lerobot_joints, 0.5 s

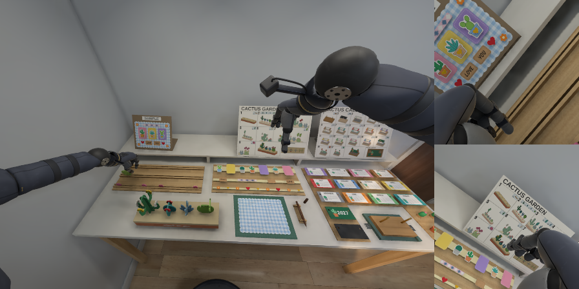R joints 100 46 -71 120 -106 98 -110, 487 -149 467, 0 0 -100, 100 0 0, 96, tips 15 -12 123, 21 106 124, 4 106 125, -13 107 122, -28 104 102. L joints 77 68 -105 80 74 -26 12, 582 478 133, 2 12 -99, -98 17 0, 5, tips 15 -32 124, 16 -62 126, 6 -44 74, -10 -40 66, -21 -40 59. Torso joints 808. Base. Head 5 41. Camera 134 7 727, 75 6 -66, 8 -100 0
{"right_j1.pos": 100.1, "right_j2.pos": 45.6, "right_j3.pos": -70.9, "right_j4.pos": 120.4, "right_j5.pos": -106.5, "right_j6.pos": 98.5, "right_j7.pos": -109.6, "right_grip.pos": 100, "right_thumb_x.pos": 14.9, "right_thumb_y.pos": -12.0, "right_thumb_z.pos": 123.1, "right_index_x.pos": 21.1, "right_index_y.pos": 105.6, "right_index_z.pos": 124.2, "right_middle_x.pos": 3.9, "right_middle_y.pos": 106.3, "right_middle_z.pos": 125.3, "right_ring_x.pos": -12.5, "right_ring_y.pos": 106.7, "right_ring_z.pos": 121.6, "right_little_x.pos": -28.1, "right_little_y.pos": 104.4, "right_little_z.pos": 102.2, "left_j1.pos": 76.9, "left_j2.pos": 68.4, "left_j3.pos": -104.8, "left_j4.pos": 79.9, "left_j5.pos": 73.8, "left_j6.pos": -26.5, "left_j7.pos": 11.8, "left_grip.pos": 6, "left_thumb_x.pos": 14.7, "left_thumb_y.pos": -32.4, "left_thumb_z.pos": 124.0, "left_index_x.pos": 15.7, "left_index_y.pos": -61.9, "left_index_z.pos": 125.8, "left_middle_x.pos": 6.5, "left_middle_y.pos": -43.7, "left_middle_z.pos": 74.1, "left_ring_x.pos": -10.0, "left_ring_y.pos": -40.1, "left_ring_z.pos": 65.9, "left_little_x.pos": -21.2, "left_little_y.pos": -39.5, "left_little_z.pos": 58.9, "t1.pos": 808.0, "forward.pos": 0.0, "left.pos": 0.0, "turn_left.pos": 0.0, "pan.pos": 4.6, "tilt.pos": 41.2}

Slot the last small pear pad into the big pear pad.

{"right_j1.pos": 99.8, "right_j2.pos": 45.8, "right_j3.pos": -71.0, "right_j4.pos": 120.7, "right_j5.pos": -106.7, "right_j6.pos": 98.3, "right_j7.pos": -109.4, "right_grip.pos": 100, "right_thumb_x.pos": 14.9, "right_thumb_y.pos": -12.0, "right_thumb_z.pos": 123.1, "right_index_x.pos": 21.1, "right_index_y.pos": 105.6, "right_index_z.pos": 124.2, "right_middle_x.pos": 3.9, "right_middle_y.pos": 106.3, "right_middle_z.pos": 125.3, "right_ring_x.pos": -12.6, "right_ring_y.pos": 106.7, "right_ring_z.pos": 121.6, "right_little_x.pos": -28.2, "right_little_y.pos": 104.3, "right_little_z.pos": 102.2, "left_j1.pos": 70.8, "left_j2.pos": 58.5, "left_j3.pos": -102.9, "left_j4.pos": 52.9, "left_j5.pos": 84.0, "left_j6.pos": -23.6, "left_j7.pos": 7.3, "left_grip.pos": 5, "left_thumb_x.pos": 14.8, "left_thumb_y.pos": -32.1, "left_thumb_z.pos": 124.0, "left_index_x.pos": 15.1, "left_index_y.pos": -62.6, "left_index_z.pos": 125.8, "left_middle_x.pos": 6.5, "left_middle_y.pos": -43.8, "left_middle_z.pos": 74.3, "left_ring_x.pos": -10.2, "left_ring_y.pos": -40.2, "left_ring_z.pos": 65.4, "left_little_x.pos": -21.7, "left_little_y.pos": -39.5, "left_little_z.pos": 58.4, "t1.pos": 810.5, "forward.pos": 0.1, "left.pos": 0.0, "turn_left.pos": 0.0, "pan.pos": 4.7, "tilt.pos": 41.3}
